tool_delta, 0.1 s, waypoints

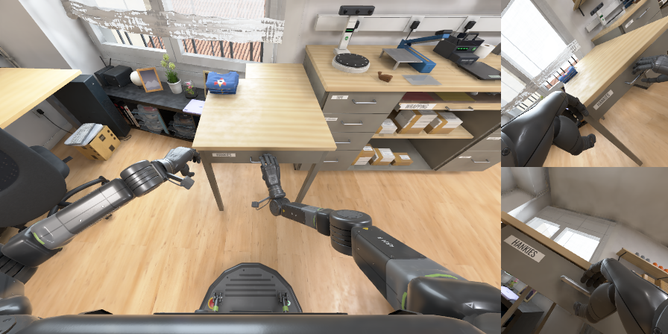R 55 636 507, -24 33 91, -9 -94 32, 38, tips 15 20 124, 21 73 125, 4 74 125, -13 79 122, -28 76 109. L -207 502 380, 8 95 30, -24 31 -92, 36, tips 15 -21 124, 21 -72 126, 4 -72 125, -13 -72 122, -28 -75 109. Base. Head 0 49. Camera 1338, 0 80 60, 100 0 0

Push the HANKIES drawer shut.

R502496488502500500503t500499500i500501500m500502500r500497500l500501500 L500500501500500500499t500500500i500501500m500500500r500502500l500501500 B500500500 E504501
